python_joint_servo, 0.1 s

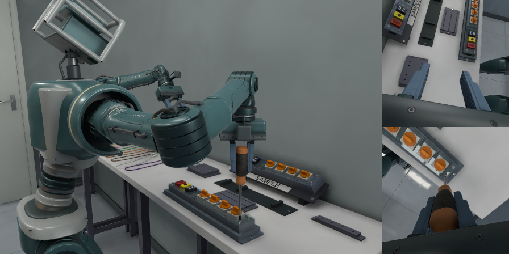R joints 46 92 -30 120 -80 103 -23, 322 -410 1046, 0 0 -100, 80 -60 0, 29. L joints 102 51 -86 100 -53 70 -42, 457 105 1122, 0 -66 -75, -100 1 0, 50. Torso joints 393. Base. Camera -197 -939 1288, 56 81 -18, 82 -57 -1
right.servo_j([0.807, 1.608, -0.523, 2.102, -1.403, 1.802, -0.405])
right.gripper.move(0.029)
left.servo_j([1.784, 0.887, -1.507, 1.746, -0.925, 1.215, -0.733])
left.gripper.move(0.050)
torso.move(0.393)
base.move(0.000, 0.000, 0.000)

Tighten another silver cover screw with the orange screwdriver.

right.servo_j([0.799, 1.622, -0.526, 2.103, -1.399, 1.778, -0.230])
right.gripper.move(0.000)
left.servo_j([1.784, 0.886, -1.507, 1.745, -0.925, 1.215, -0.732])
